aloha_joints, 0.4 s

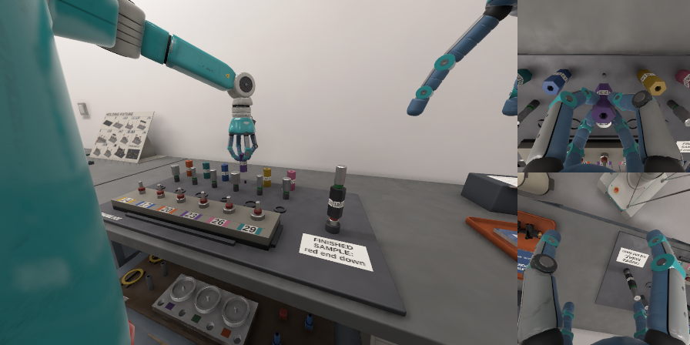R joints 105 19 -67 77 102 -98 -8, 417 45 1094, 0 0 -100, 0 100 0, 126, tips 0 -73 123, 72 0 123, 0 72 123, -72 0 123. L joints 89 87 -103 83 -71 71 -7, 458 536 956, 0 -1 -100, 97 -26 0, 19, tips 0 16 122, 16 0 121, 0 -16 121, -16 0 121. Torso joints 443. Base. Head 50 18. Camera 137 72 1081, 61 73 -30, 77 -64 0
[1.561, 1.526, -1.804, 1.457, -1.235, 1.246, -0.120, 0.15, 0.000, 0.016, 0.122, 0.016, 0.000, 0.121, 0.000, -0.016, 0.121, -0.016, 0.000, 0.121, 1.833, 0.332, -1.170, 1.349, 1.782, -1.717, -0.147, 1.00, 0.000, -0.073, 0.123, 0.072, 0.000, 0.123, 0.000, 0.072, 0.123, -0.072, 0.000, 0.123, 0.443, 0.000, 0.000, 0.000, 0.872, 0.306]

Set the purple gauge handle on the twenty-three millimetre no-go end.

[1.659, 1.741, -1.760, 1.831, -1.303, 1.334, 0.082, 0.03, 0.000, -0.001, 0.112, -0.009, 0.000, 0.105, 0.000, 0.008, 0.106, 0.010, 0.000, 0.105, 1.833, 0.332, -1.170, 1.349, 1.782, -1.717, -0.147, 1.00, 0.000, -0.073, 0.123, 0.072, 0.000, 0.123, 0.000, 0.072, 0.123, -0.072, 0.000, 0.123, 0.443, 0.000, 0.000, 0.000, 0.872, 0.306]
